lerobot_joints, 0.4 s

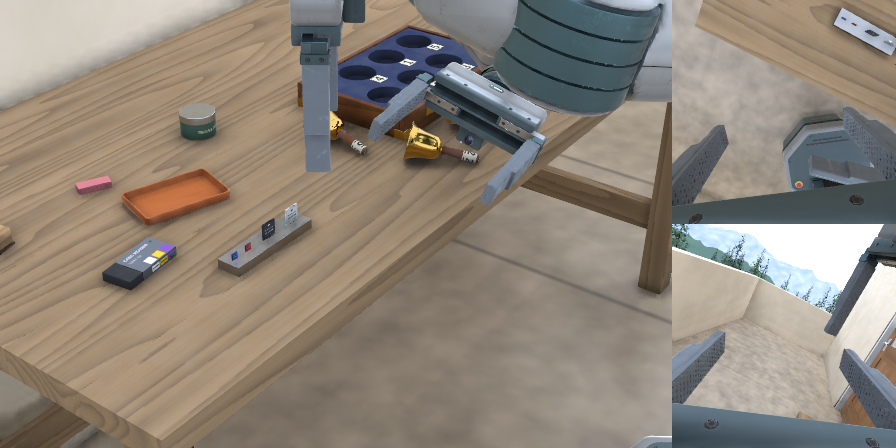R joints 67 24 -91 126 -20 -38 -112, 521 186 243, 44 90 2, 86 -42 30, 128. L joints 107 34 -93 91 104 -96 57, 640 191 279, 0 0 -100, 0 -100 0, 128. Torso joints 675. Camera 564 1239 808, 5 -85 -52, -100 -5 -1
{"right_j1.pos": 67.2, "right_j2.pos": 23.8, "right_j3.pos": -91.4, "right_j4.pos": 126.1, "right_j5.pos": -20.4, "right_j6.pos": -37.7, "right_j7.pos": -112.2, "right_grip.pos": 100, "left_j1.pos": 106.6, "left_j2.pos": 34.2, "left_j3.pos": -92.6, "left_j4.pos": 91.0, "left_j5.pos": 103.7, "left_j6.pos": -96.5, "left_j7.pos": 57.3, "left_grip.pos": 100, "t1.pos": 674.8}

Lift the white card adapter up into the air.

{"right_j1.pos": 62.8, "right_j2.pos": 20.1, "right_j3.pos": -91.6, "right_j4.pos": 129.1, "right_j5.pos": -13.4, "right_j6.pos": -54.8, "right_j7.pos": -109.5, "right_grip.pos": 100, "left_j1.pos": 106.6, "left_j2.pos": 34.2, "left_j3.pos": -92.6, "left_j4.pos": 91.0, "left_j5.pos": 103.7, "left_j6.pos": -96.4, "left_j7.pos": 57.3, "left_grip.pos": 100, "t1.pos": 674.8}
